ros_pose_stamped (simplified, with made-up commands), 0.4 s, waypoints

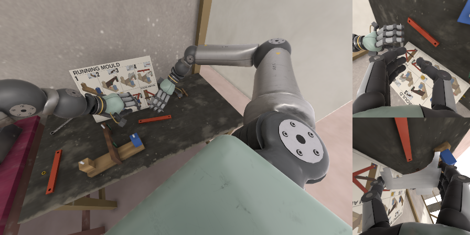R 551 -257 123, 13 70 -70, -83 46 31, 118, tips 0 -69 146, 23 66 147, 0 66 147, -23 67 147. L 514 -123 204, 24 -66 -71, 17 75 -64, 21, tips 0 20 145, 23 -19 147, 0 -19 147, -23 -19 147. Base. Camera 114 -50 588, 48 -39 -79, -63 -78 0
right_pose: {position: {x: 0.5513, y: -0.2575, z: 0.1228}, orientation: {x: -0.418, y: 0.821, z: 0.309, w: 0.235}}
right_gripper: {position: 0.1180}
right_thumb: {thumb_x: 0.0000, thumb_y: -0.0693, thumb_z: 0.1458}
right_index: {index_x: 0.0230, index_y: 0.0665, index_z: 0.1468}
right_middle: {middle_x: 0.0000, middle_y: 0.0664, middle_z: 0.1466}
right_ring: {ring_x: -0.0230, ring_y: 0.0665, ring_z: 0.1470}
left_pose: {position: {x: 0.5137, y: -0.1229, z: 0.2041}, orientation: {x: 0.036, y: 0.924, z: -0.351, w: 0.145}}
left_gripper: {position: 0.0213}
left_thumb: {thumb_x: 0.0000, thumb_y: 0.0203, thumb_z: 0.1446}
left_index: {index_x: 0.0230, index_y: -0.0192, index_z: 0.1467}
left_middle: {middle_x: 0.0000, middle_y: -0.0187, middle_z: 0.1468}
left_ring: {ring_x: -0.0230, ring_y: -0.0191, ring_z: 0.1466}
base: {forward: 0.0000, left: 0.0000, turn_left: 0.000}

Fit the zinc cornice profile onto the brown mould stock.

right_pose: {position: {x: 0.5427, y: -0.1900, z: 0.1312}, orientation: {x: -0.504, y: 0.714, z: 0.352, w: 0.334}}
right_gripper: {position: 0.1031}
right_thumb: {thumb_x: 0.0000, thumb_y: -0.0549, thumb_z: 0.1487}
right_index: {index_x: 0.0230, index_y: 0.0595, index_z: 0.1484}
right_middle: {middle_x: 0.0000, middle_y: 0.0584, middle_z: 0.1485}
right_ring: {ring_x: -0.0230, ring_y: 0.0591, ring_z: 0.1487}
left_pose: {position: {x: 0.5140, y: -0.1233, z: 0.2042}, orientation: {x: 0.036, y: 0.924, z: -0.351, w: 0.146}}
left_gripper: {position: 0.0217}
left_thumb: {thumb_x: 0.0000, thumb_y: 0.0207, thumb_z: 0.1447}
left_index: {index_x: 0.0230, index_y: -0.0190, index_z: 0.1468}
left_middle: {middle_x: 0.0000, middle_y: -0.0187, middle_z: 0.1470}
left_ring: {ring_x: -0.0230, ring_y: -0.0195, ring_z: 0.1462}
base: {forward: 0.0000, left: 0.0001, turn_left: 0.000}
